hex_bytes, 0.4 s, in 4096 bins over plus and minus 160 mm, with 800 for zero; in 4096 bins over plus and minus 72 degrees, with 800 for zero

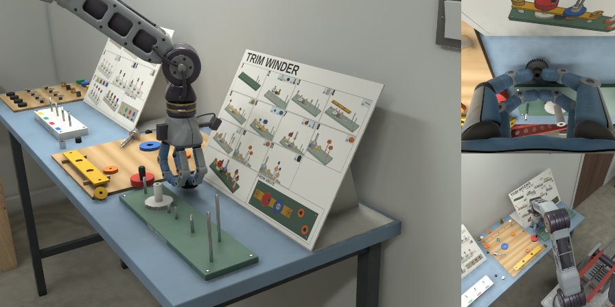R -124 493 1146, -7 100 -4, 54 0 -84, 10, tips 18 -14 130, 18 12 131, -18 7 129, -18 -7 129. Base. Camera 1335, -2 35 94, 100 4 0

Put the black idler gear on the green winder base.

59BA716067DC8085F2FFF8007E381780081B81180081D80D8007E380D800800800
